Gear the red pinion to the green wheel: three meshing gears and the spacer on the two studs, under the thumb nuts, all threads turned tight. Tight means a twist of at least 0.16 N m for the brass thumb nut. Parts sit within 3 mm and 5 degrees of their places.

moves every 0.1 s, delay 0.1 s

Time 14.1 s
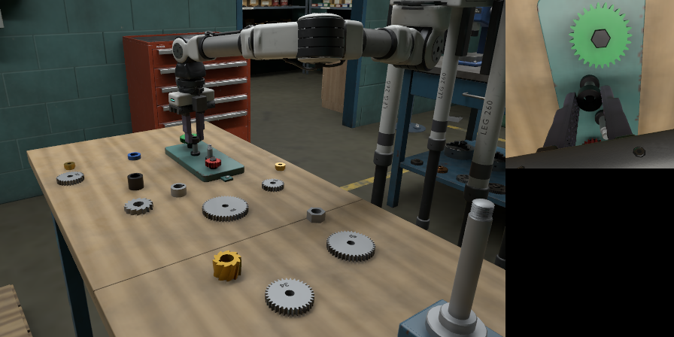C522 R464592519500600500576500565026e536522464

R501505500
R500505500
R500507500
R500506500
R500505500
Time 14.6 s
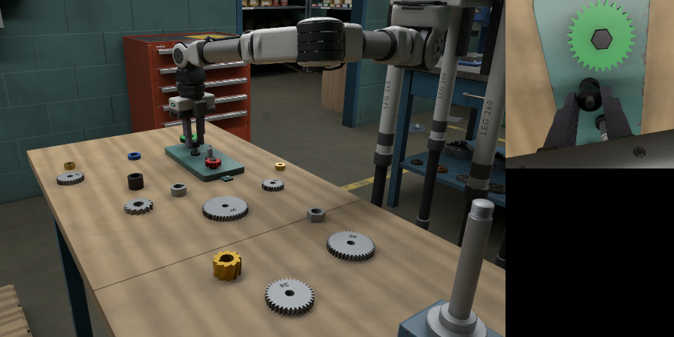C522 R464595518500600500576500565026e535524464

R500505500
R500505500
R500505500
R500505500
R500506500
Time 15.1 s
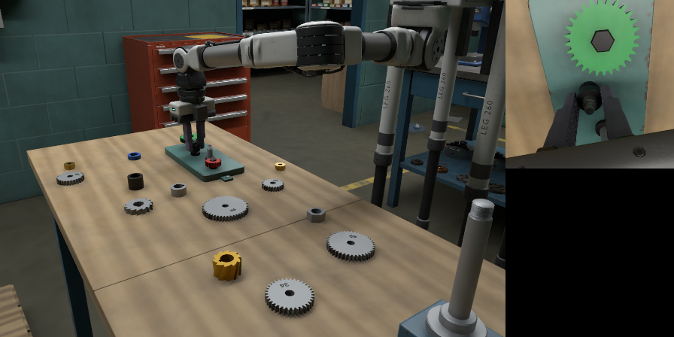C522 R464597518500600500576500565026e535525464

R500506500
R500506500
R500500500
hold
hold
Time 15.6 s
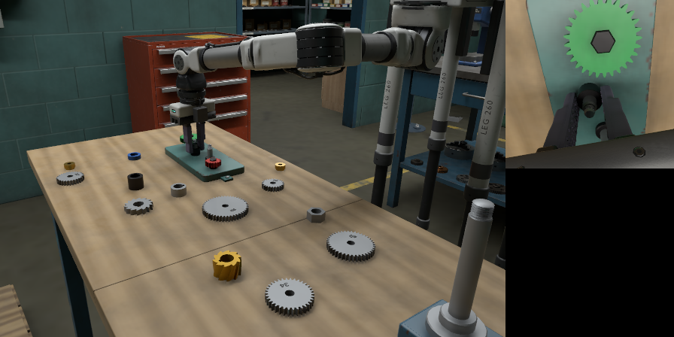C522 R464598518500600500576500565026e535526464

hold
hold
hold
R500500500500500500511
hold
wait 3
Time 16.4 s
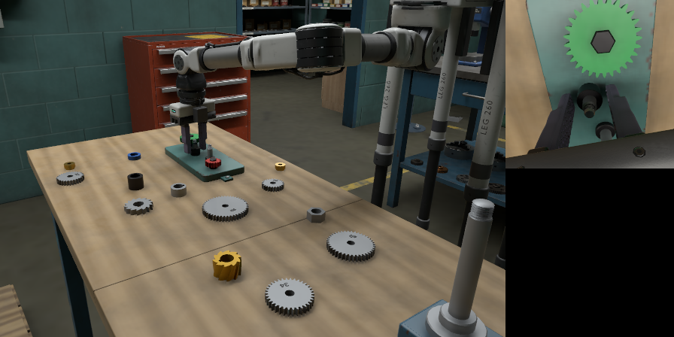C522 R464598518500600500576500565037e535526464

hold
R500491500
R501482499
R505471494
R511466486500500500540e515480487
R523474471500500500540e528482475
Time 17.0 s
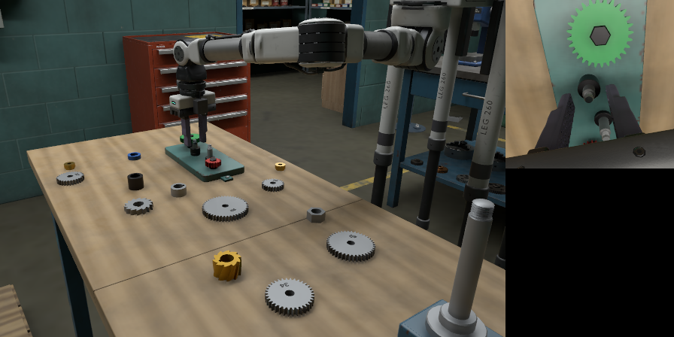C522 R465591517500600500576500565037e537523462

R533487457500500500540e541489465
R537495450501500500540e546495464
R538499449501500500540e549497467
R539500450500500499531e550498471
R539500450e551499475
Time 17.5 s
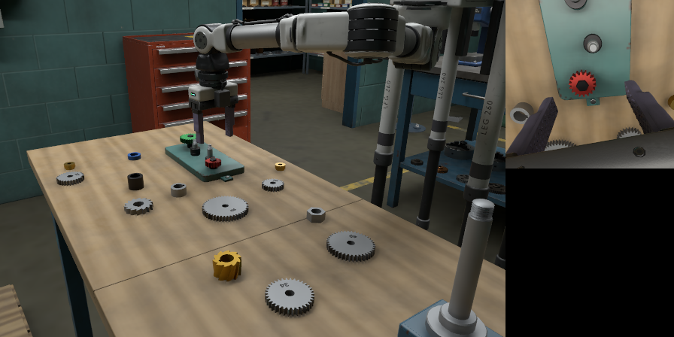C522 R482583495499600501576500565084e558517446

R539500449e552499479
R539501449e553499483
R539500450e553499487
R539500450e554501490
R538500450e551502494
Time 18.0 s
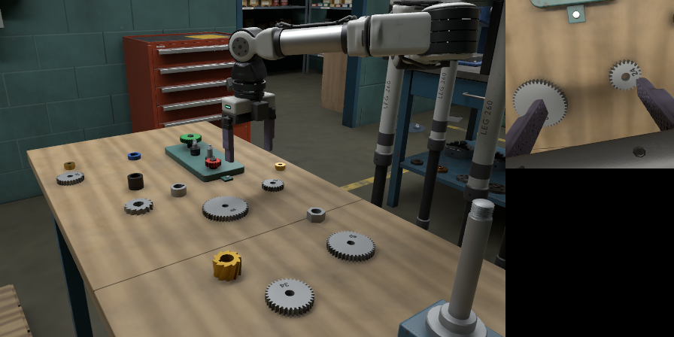C522 R501584470500600500576500565100e588517434

R538501450e549503497
R539501450e548502500
R539500449e544501503
R538500449e541501505
R538501451e536502506
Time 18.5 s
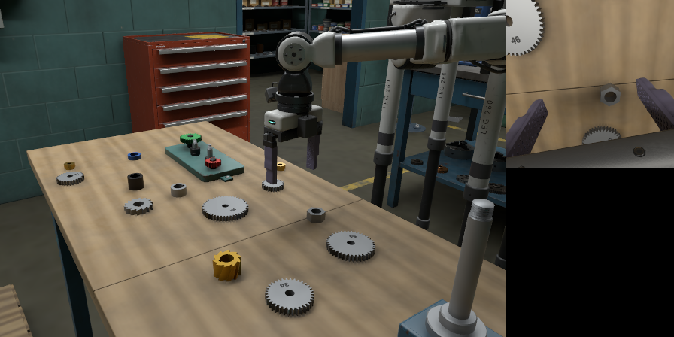C522 R524584439500600500576500565100e614518433

R536506453e532505506
R533512457500500500500e525509505
R526520466e516512503
R518526476e511513502
R510528487e504513500
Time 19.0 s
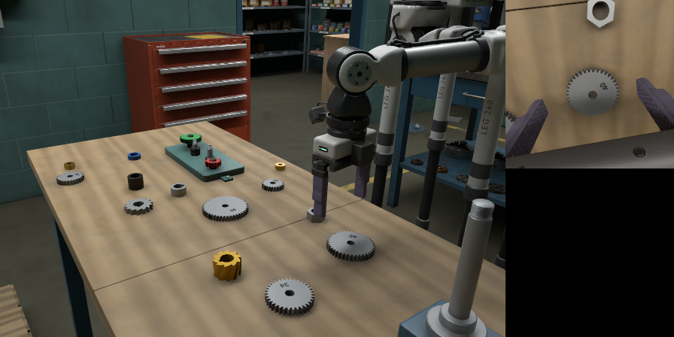C522 R542589415500600500576500565100e630522436

R505525493
R502519498
R501513500
R500507500
R499502500
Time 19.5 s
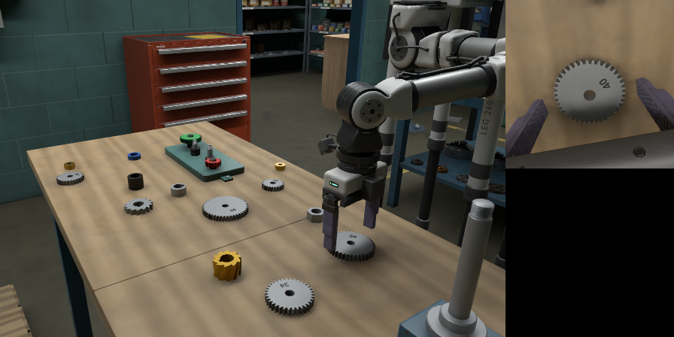C522 R545601411500600500576500565100e632528436

hold
hold
R501504499500497500500
R501508498501495500500
R501509498501495500500
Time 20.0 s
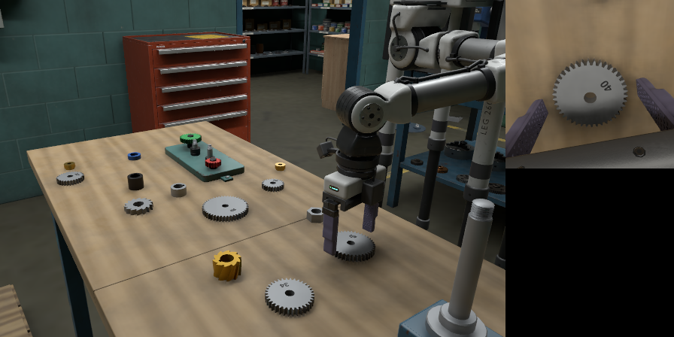C522 R545602410500600500575500566100e631529436

R500507499500496500500
R500504500
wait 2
R501500500500500500460
R500500500500500500460
R500500500500500500460
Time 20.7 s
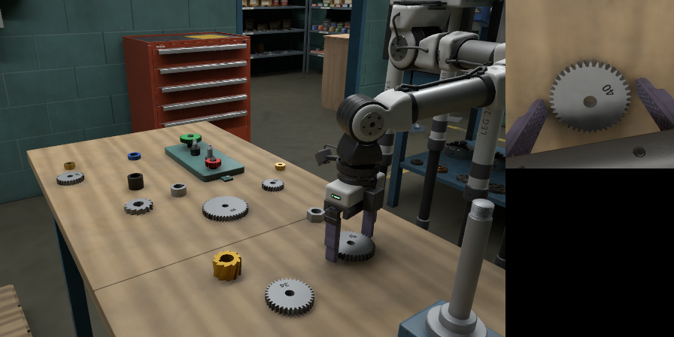C522 R546605410500600500571500570100e631531436

hold
hold
R500500500500500500460
R500500500500500500490
R500500500500500500490
R500500500500500500490
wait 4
R500492500
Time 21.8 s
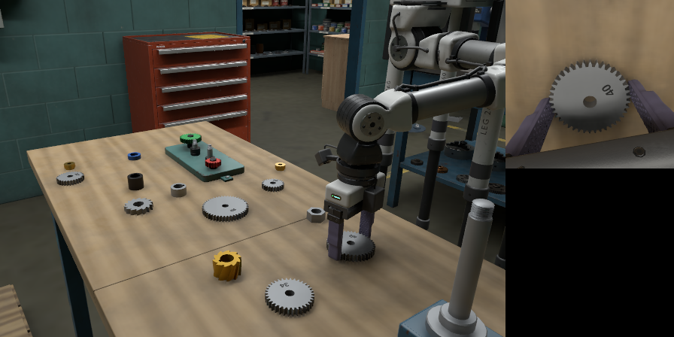C522 R545605410500600500571500570083e631531436

R500482500e499489500
R499467501e500480501
R496456505500501500500e498477501
R486456518e493477500
R475463533500501500500e485480498
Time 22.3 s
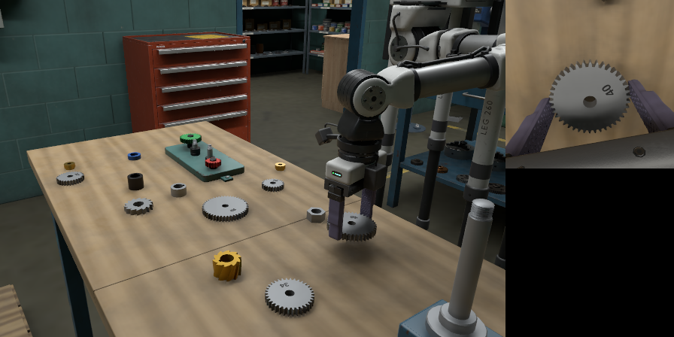C522 R545593411500600501571500570083e631524436

R468477543e478486496
R465491548500501500500e471494494
R463498551500502500500e467495494
R462499552e463495495
R463498551500501500500e459497496
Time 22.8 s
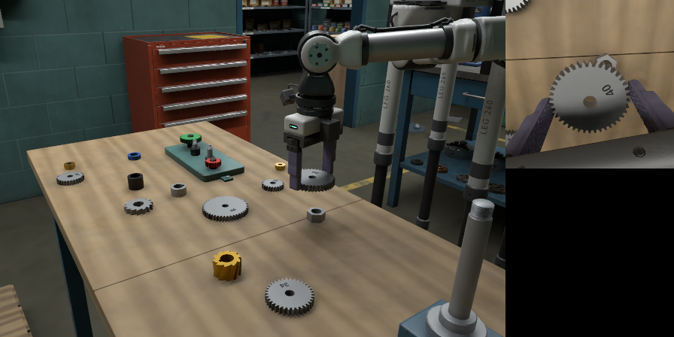C522 R528582434500600500573500568083e618517434

R463498551500501500500e455498498
R463499551500501501500e452498501
R463499551500502501500e450498504
R463498551e448499507
R463498551500501500500e448498510
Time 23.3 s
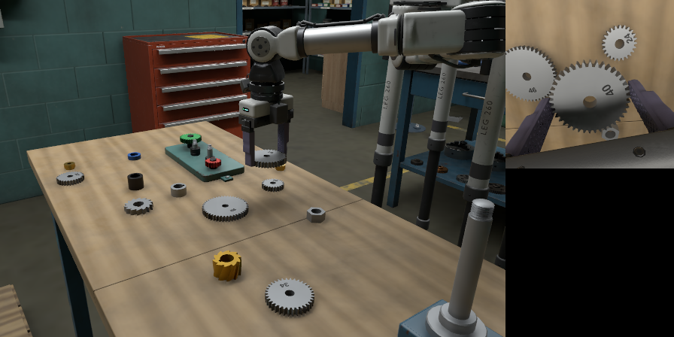C522 R508582463500600500574500567083e594516434

R463499550500501500500e447500514
R463499550e447501518
R465498548500501501500e450501521
R467498545500502501500e455501522
R471501540e461501522
